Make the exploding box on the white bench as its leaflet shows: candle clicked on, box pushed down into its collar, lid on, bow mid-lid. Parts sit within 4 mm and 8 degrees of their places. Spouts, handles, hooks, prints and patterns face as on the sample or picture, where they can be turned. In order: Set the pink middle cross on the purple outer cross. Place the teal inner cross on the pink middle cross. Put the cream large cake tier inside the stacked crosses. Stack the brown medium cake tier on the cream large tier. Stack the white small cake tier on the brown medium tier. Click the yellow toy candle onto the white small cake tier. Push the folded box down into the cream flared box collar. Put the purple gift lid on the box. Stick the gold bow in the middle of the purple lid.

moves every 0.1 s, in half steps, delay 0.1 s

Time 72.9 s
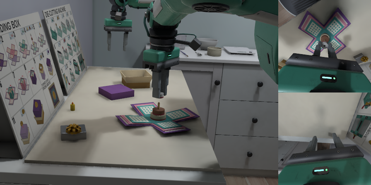C517 R480569622499600500403499477056e567513659 L518573482500600500440500420023e530494392

hold
hold
L501500496
hold
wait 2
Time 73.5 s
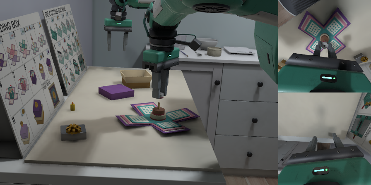C517 R480569622499600500403499477056e567513659 L518573482500600500440500420023e530495392

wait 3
L503508499
L504516500
L503518499
L503518499
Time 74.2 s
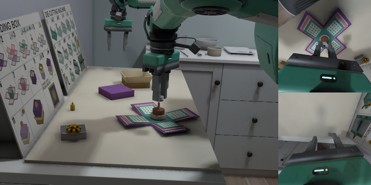C517 R480569622499600500403499477056e567513659 L518575482500600500440500420023e530496392

L503520499
L503522499
L503516499
L501510498
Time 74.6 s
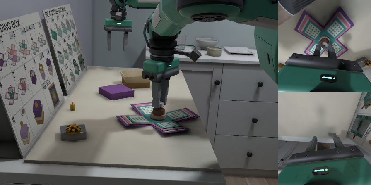C517 R480569622499600500403499477056e567513659 L518580482500600500440500420023e529498393

hold
hold
L502498501
hold
L503498499499500502512
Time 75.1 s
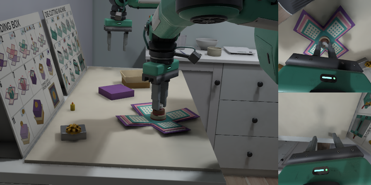C517 R480569622499600500403499477056e567513659 L518581482500600500440500420023e529499393

hold
hold
hold
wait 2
L503488499
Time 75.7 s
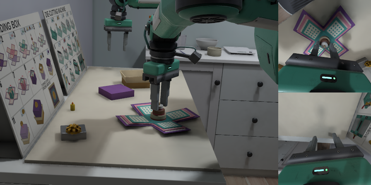C517 R480569622499600500403499477056e567513659 L518581482500600500440499420035e529499393

L498474499
L481458504
L459452508502500501494e498476510
L430464514e488484521
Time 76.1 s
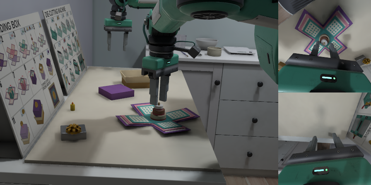C517 R481569622499600500403499477056e567513659 L515574482499600500440500420031e529495393

L407482518500500500500e476496536
L397494518e470502544
L396498520e470506546
L397498518e467510552
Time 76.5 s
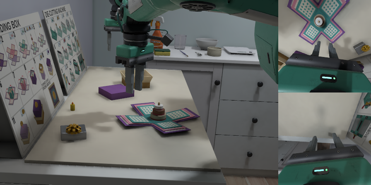C517 R480569622499600500403499477056e567513659 L494571487500600500440500420029e524495402

L399498517499500502500e469510552
L397502518e466516560
L399508519e468520563
L410516517e471524560
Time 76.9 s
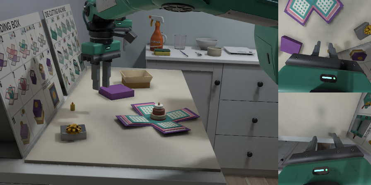C517 R480569622499600500403499477056e567513659 L474571491501600500440500420029e519496411

L425522512e475526555
L450522507
L475518503
L491510501
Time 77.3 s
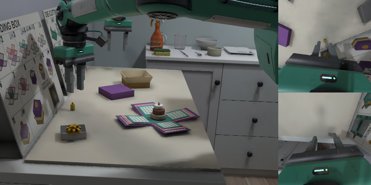C517 R480569622499600500403499477056e567513659 L457576494501600500440500420029e514502422

hold
hold
hold
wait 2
L503508499
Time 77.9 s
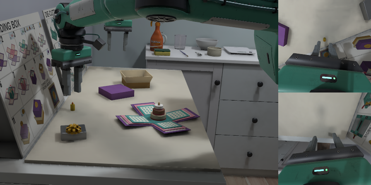C517 R480569622499600500403499477056e567513659 L456576495500600500440500420029e513502422

L503520499
L503536499
L503544499
L503536499
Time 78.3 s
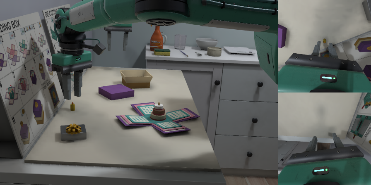C517 R480569622499600500403499477056e567513659 L456581495500600500440500420029e513505423

L503526499
L503514499e496506509
L503506499
hold
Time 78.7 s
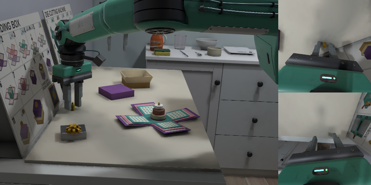C517 R480569622499600500403499477056e567513659 L456588495500600500440500420029e513508423

L501502496
L501500496500500500479
hold
hold
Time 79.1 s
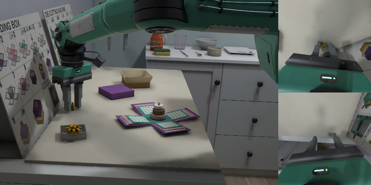C517 R480569622499600500403499477056e567513659 L456588495500600500440500420014e513508423

hold
hold
hold
L503486499499500502490
L503468499
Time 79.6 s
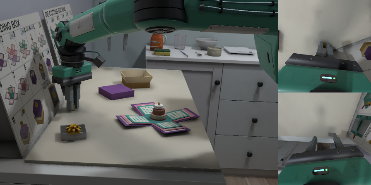C517 R480569622499600500403499477056e567513659 L456587495500600500440499420012e513507423

L509444499
L521428495
L554438488e517462466
L588458482501500498500e523468451
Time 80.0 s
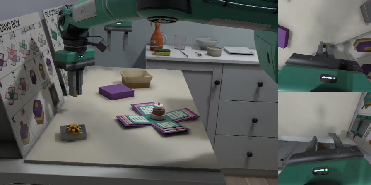C517 R480569622499600500403499477056e567513659 L460576494499600500440499420011e514502421

L607480479e529478440
L612492476e528488444
L612500476e529492447
L609502477e527496452
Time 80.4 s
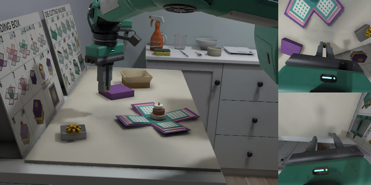C517 R481568622499600500403499477056e567513659 L482572489499600500440499420011e520496408

L611502478e528496455
L610500480501500498500e527498457
L603502482e523498468
L588500482
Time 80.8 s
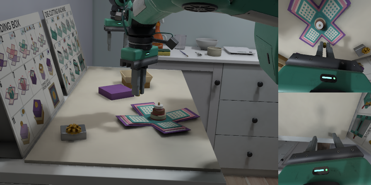C517 R480569622499600500403499477056e567513659 L506572484499600500440499420011e527495397

L565500486
L540500492
L519500496
hold
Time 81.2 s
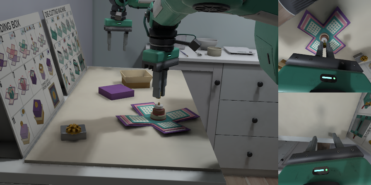C517 R480569622499600500403499477056e567513659 L518573482499600500440499420011e530494392

hold
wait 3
L503508499
L503516497
L503516497
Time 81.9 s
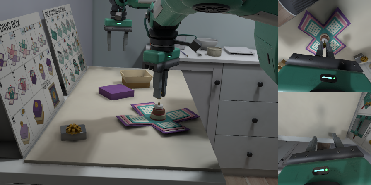C517 R480569622499600500403499477056e567513659 L518573482500600500440500420011e530495392

L503514499
L502512501
L502512501
L503510499
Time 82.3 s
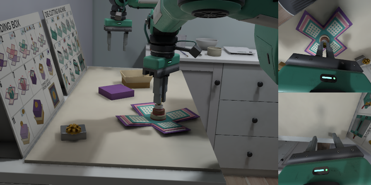C517 R480569622499600500403499477056e567513659 L518577482500600500440499420011e529497393

L503510499
hold
L503510499501500498500
hold
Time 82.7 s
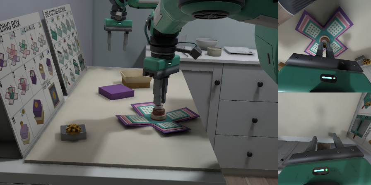C517 R481569622499600500403499477056e567513658 L518578482499600500440499420011e529497392

hold
hold
L503498499
L503484499
L503456499e507476498
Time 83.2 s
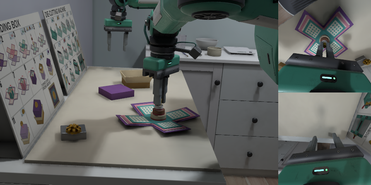C517 R480569622499600500403499477056e567513658 L518577482500600500440500420011e530497392

L500432504e507462503
L497430531500502500500
L489442562500504500500
L482464585500504500500
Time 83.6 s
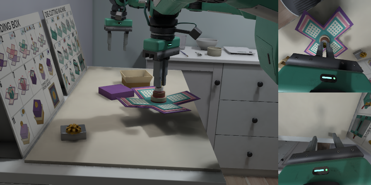C517 R481568621499600500403499477056e567513659 L517563489500600500438500421011e528489398

L481484595500506500500
L482494598e452492597
L484498597502504501500e460492600
L484500597501506503500e465498598
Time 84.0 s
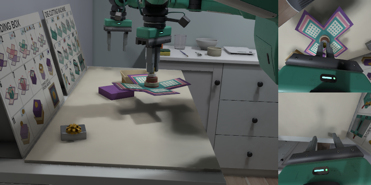C517 R480569622499600500403499477056e567513659 L513561508501600499436500423011e520487414

L482500598501506503500e469506599
L482498598502506501500e476508598
L482498598502506501500e481510595
L483500596502506501500e486512598
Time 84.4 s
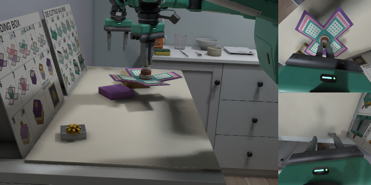C517 R480569622499600500403499477056e567513659 L509561533500600500432500427011e512487441

L480500597e491514597
L480498597501504503500e496516595
L481498594501506503500e502516597
L485500584500506500500e506516586
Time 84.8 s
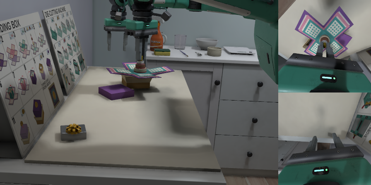C517 R480569622499600500403499477056e567513659 L505561552500600500430500429011e511489458

L486498572
L490496550501502503500
L496498526
L499498508
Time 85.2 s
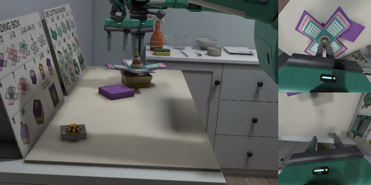C517 R480569622499600500403499477056e567513659 L502561567500600500428500431011e513492475

L500498500
hold
hold
hold
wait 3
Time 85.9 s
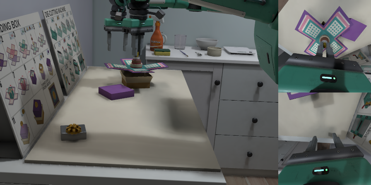C517 R480569622499600500403499477056e567513659 L502561568500600500428500431011e513492475

hold
L501498496
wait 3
L501508496
L501520496500502500500
L503526497
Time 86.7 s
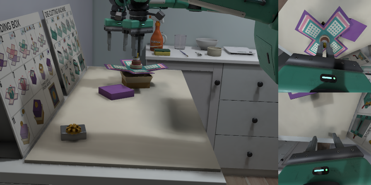C517 R480569622499600500403499477056e567513659 L502563567500600500428500431011e513493475

L503528497
L501530496
L501530498
L501534498e500516506
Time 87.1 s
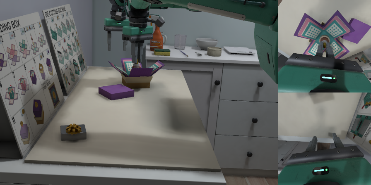C517 R481568622499600500403499477056e567513659 L502569567500600500427500431011e512496475

L501534496
L501528496
L501526496
L501524496
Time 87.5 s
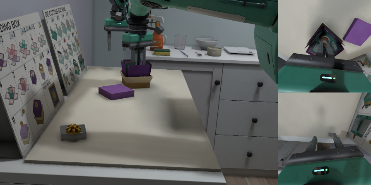C517 R481569622499600500403499477056e567513659 L502576567500600500427500431011e512500476

L501512498
L503504499
hold
hold
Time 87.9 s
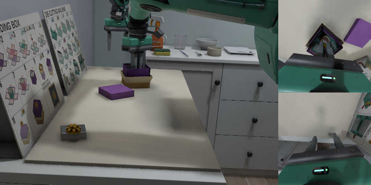C517 R481569622499600500403499477056e567513659 L502578567500600500427500431011e512501476

L503500497501500498510
hold
L503498499
hold
hold
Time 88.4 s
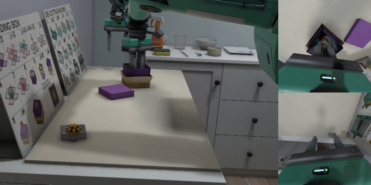C517 R480569622499600500403499477056e567513659 L502578567500600500427500431021e512501476

hold
hold
hold
R504496495496500499540 L501486496
R507496492491500496540 L500470496
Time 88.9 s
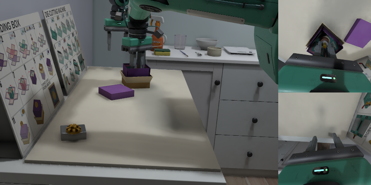C517 R481569621500600498403499477067e567513659 L502577567500600500427500431021e512501476

R509494488482500495540 L497450486500502500500
R513492483476500495522 L488440470499506502540e500466472
R516490480471500493500 L473452441502510501540e495470447
R517490477465500491500 L460476414500514500540
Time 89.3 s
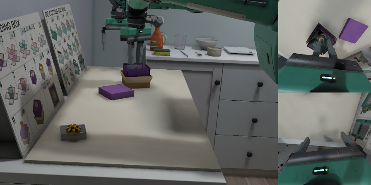C517 R483568619503599484403499477110e569514659 L500567563500600500425500434037e512496472

R516490476463500490500 L454498403500516500540
R515488478465500491500 L455514406500514500540
R516488480469500492500 L462532419500512500500e495518440
R515488484472500494500 L472544438498508499500
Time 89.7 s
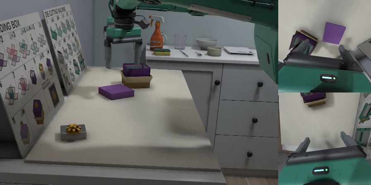C517 R486566615510590458403500477110e571518661 L489568543500600501418500442106e510496454

R511492487479500494500 L483540459
R507496492487500495500 L493528480
L499514491
R503496497 L501502496
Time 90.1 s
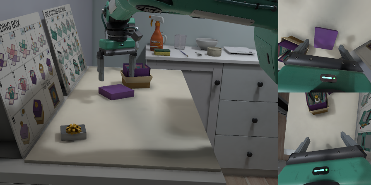C517 R487565613513583446403500477110e572521661 L486576536501600500417500444106e509499447

hold
hold
hold
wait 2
L503508499
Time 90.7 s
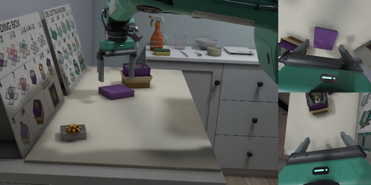C517 R487565613513583446403500477110e572521661 L486576536500600500417500444106e509500447

L503520499
L501536498
L501544498502500501500
L501538498
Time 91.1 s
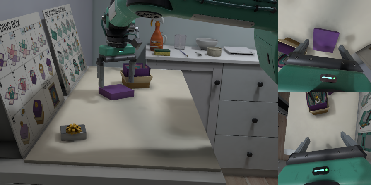C517 R487565613513583446403500477110e572521661 L486583536500600500417500444106e509504448

L501524496
L503514497
L503508499
hold
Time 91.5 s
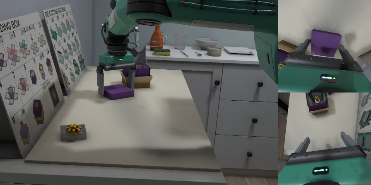C517 R487564613513583446403500477110e572521661 L486587536500600500417500444106e509507448

hold
L501498496500500500480
hold
hold
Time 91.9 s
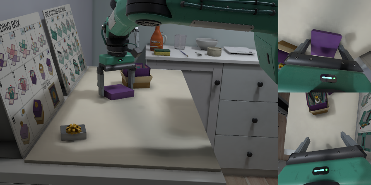C517 R487564613513583446403500477110e572521661 L486588536500600500417500444093e508507448

L503498499500500500497
hold
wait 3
R505498493496500500500 L501486498e500490504
R508500486492500499500 L501472498
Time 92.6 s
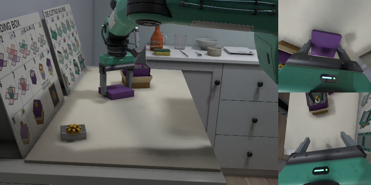C517 R487564613513583446403500477110e572521661 L486588536500600500417500444087e508507448

R511502476484498496500 L501448498
R514502469479498494500 L503430497
R519504462472500494500 L504412501500502500500e506454500
R522504455469500492500 L510410514500506500500
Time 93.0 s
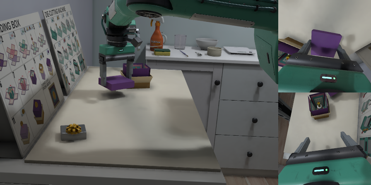C517 R489565608515576437403500476110e573523661 L486578536500600500417500444087e509501447

R525512445467500492500e503528497 L525434546499516502500
R526518437469500492500 L540468575499524502500
R524526436479500494500 L547490589500528500500
R520530437488500498500 L547498589500528500500e505508583
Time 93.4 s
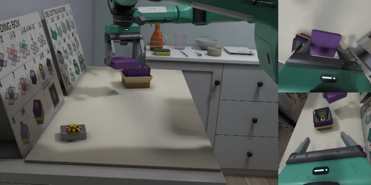C517 R495569595519557420403500476110e575531661 L492563548500600500410500456087e510494459

R514522452494500500500 L543500578500526500500e509506578
R510512469 L538498568502524501500e509508566
R506506485 L527498547502516501500
R502500494 L516498525500508500500
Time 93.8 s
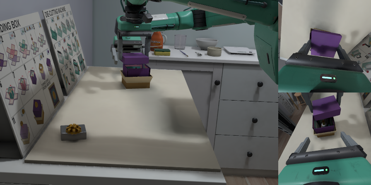C517 R497574586520553417403499476110e575534661 L501564565500600500403500474087e512495473

L509500510500504500500
hold
hold
hold
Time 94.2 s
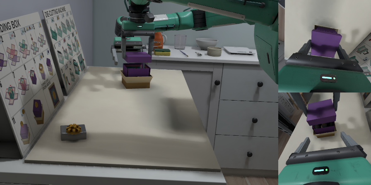C517 R497574586520553418403499476110e575534661 L502564567500600500403500477087e513495475

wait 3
R504504489
R507510477
R510518463501500498500
R513524456
